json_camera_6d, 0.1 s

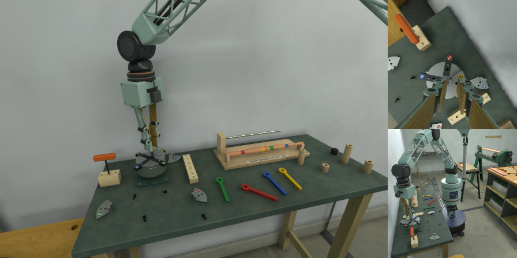R -162 53 713, 3 90 42, 50 -38 78, 24. Base. Camera 1325, -4 -92 -40
{"arm": {"position": [-0.162, 0.053, 0.713], "rotation": [-0.866, -0.186, 0.464, 0.499, -0.383, 0.778], "gripper": 0.024}, "base": [0.000, 0.000, 0.000]}

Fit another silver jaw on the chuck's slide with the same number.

{"arm": {"position": [-0.151, 0.036, 0.722], "rotation": [-0.956, -0.169, 0.238, 0.291, -0.477, 0.829], "gripper": 0.024}, "base": [0.000, 0.000, 0.000]}
